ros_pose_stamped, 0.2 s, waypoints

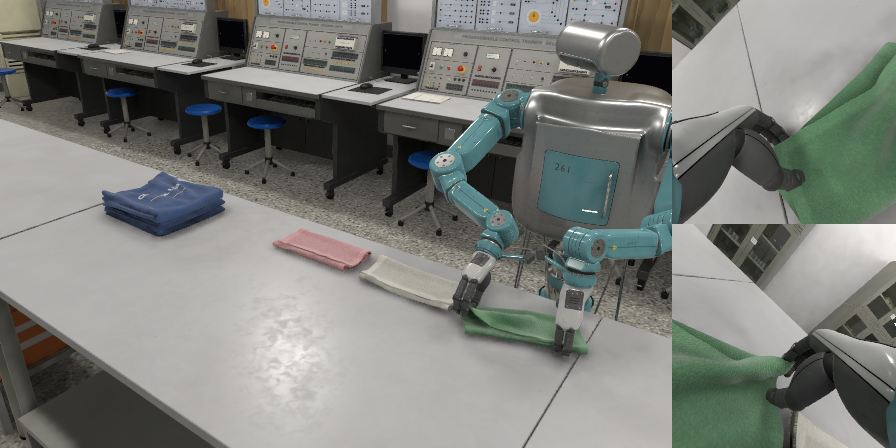R 645 -72 840, 30 -3 -95, 95 -9 31, 30, tips 15 24 124, 21 69 125, 4 69 125. L 604 136 829, -35 -11 -93, -88 -29 37, 46, tips 15 -16 124, 21 -77 125, 4 -77 125. Base. Camera 1742 376 1598, -72 -55 -42, -61 79 0
right_pose: {position: {x: 0.6446, y: -0.0719, z: 0.8398}, orientation: {x: 0.731, y: 0.664, z: 0.104, w: 0.115}}
right_gripper: {position: 0.0297}
right_thumb: {thumb_x: 0.0149, thumb_y: 0.0241, thumb_z: 0.1241}
right_index: {index_x: 0.0213, index_y: 0.0689, index_z: 0.1251}
right_middle: {middle_x: 0.0042, middle_y: 0.0689, middle_z: 0.1254}
left_pose: {position: {x: 0.6039, y: 0.1363, z: 0.8290}, orientation: {x: 0.793, y: -0.579, z: -0.114, w: 0.150}}
left_gripper: {position: 0.0463}
left_thumb: {thumb_x: 0.0149, thumb_y: -0.0160, thumb_z: 0.1242}
left_index: {index_x: 0.0210, index_y: -0.0775, index_z: 0.1252}
left_middle: {middle_x: 0.0041, middle_y: -0.0772, middle_z: 0.1251}
base: {forward: 0.0000, left: 0.0000, turn_left: 0.000}

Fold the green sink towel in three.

right_pose: {position: {x: 0.6446, y: -0.0718, z: 0.8396}, orientation: {x: 0.731, y: 0.664, z: 0.104, w: 0.115}}
right_gripper: {position: 0.0300}
right_thumb: {thumb_x: 0.0151, thumb_y: 0.0241, thumb_z: 0.1241}
right_index: {index_x: 0.0213, index_y: 0.0691, index_z: 0.1251}
right_middle: {middle_x: 0.0043, middle_y: 0.0686, middle_z: 0.1253}
left_pose: {position: {x: 0.5992, y: 0.1346, z: 0.8320}, orientation: {x: 0.793, y: -0.579, z: -0.115, w: 0.152}}
left_gripper: {position: 0.0461}
left_thumb: {thumb_x: 0.0144, thumb_y: -0.0155, thumb_z: 0.1242}
left_index: {index_x: 0.0209, index_y: -0.0775, index_z: 0.1251}
left_middle: {middle_x: 0.0041, middle_y: -0.0778, middle_z: 0.1250}
base: {forward: -0.0001, left: 0.0000, turn_left: 0.000}
